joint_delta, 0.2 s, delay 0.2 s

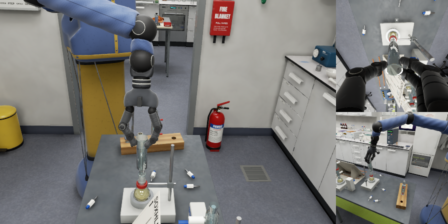R joints 101 10 -113 65 -71 1 79, 1027 -44 320, 29 -11 -95, 38 92 1, 27, tips 0 -23 176, 15 29 178, -15 24 177. Torso joints 813. Camera 1770 -252 838, -82 33 -47, 36 93 4

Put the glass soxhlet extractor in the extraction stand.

R494500499500504495500485t500525490i500474491m500479492
